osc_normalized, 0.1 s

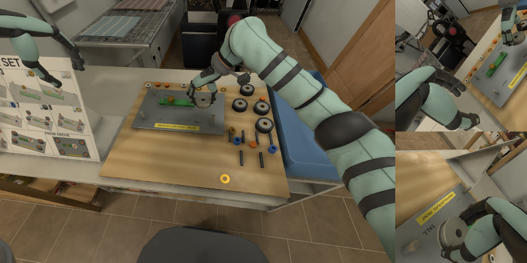R 549 50 106, -1 -1 -100, -9 100 -1, 40, tips 13 10 104, 18 63 105, 4 63 106. L 418 298 281, 0 0 -100, -98 17 0, 42, tips 12 -12 104, 17 -66 105, 3 -67 105. Base. Head 7 42. Camera 194 12 446, 56 9 -82, 12 -99 -3

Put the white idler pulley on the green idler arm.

[0.094, 0.086, -0.010, -0.004, 0.000, -0.035, 0.37, 0.000, 0.000, 0.000, 0.000, 0.000, 0.000, 0.000, 0.000, 0.000, 0.000, 0.000, 0.000, 0.000, 0.000, 0.000, -0.05, 0.000, 0.000, 0.000, 0.000, 0.000, 0.000, 0.000, 0.000, 0.000, 0.000, 0.000, 0.000, 0.000, 0.000]
